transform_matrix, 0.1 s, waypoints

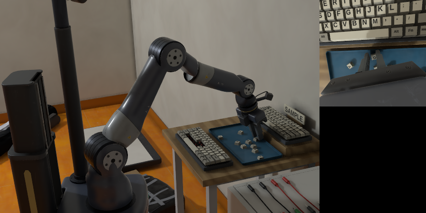R 585 301 25, 28 18 -94, 53 -85 0, 20. Camera 300 -1347 816, -4 93 -37, 100 2 -6
matrix: 0.798 0.530 0.285 0.585 0.500 -0.848 0.176 0.301 0.335 0.002 -0.942 0.025; gripper: 0.020

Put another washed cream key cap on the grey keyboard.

matrix: 0.792 0.542 0.282 0.585 0.512 -0.840 0.178 0.301 0.333 0.003 -0.943 0.025; gripper: 0.012
